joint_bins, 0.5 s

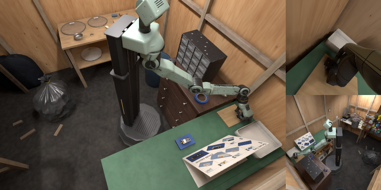R joints -19 52 44 -31 -75 59, 837 167 18, 0 0 -100, 80 -61 0, 18, tips 22 29 128, 23 80 130, 8 53 88, -14 49 78. Torso joints 558. Base. Camera 337 -665 1103, -24 51 -83, 90 43 1

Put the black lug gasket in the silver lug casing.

129 123 156 131 108 115 27 128 130 128 129 126 128 128 128 124 128 129 125 128 128 128 128
